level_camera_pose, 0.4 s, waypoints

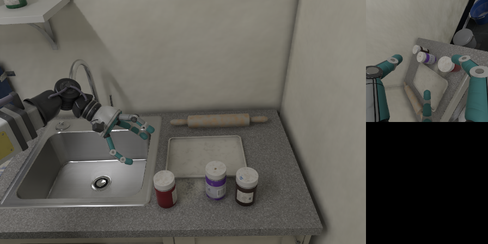R -159 555 648, 79 56 -23, -54 83 16, 111, tips 0 -64 146, 55 32 146, -55 32 146. Camera 1717, -4 60 80, 100 6 0
R460639412579556477446583516111t500500500i500500500m500500500

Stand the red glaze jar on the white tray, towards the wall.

R460665412580555476448584516111t500501500
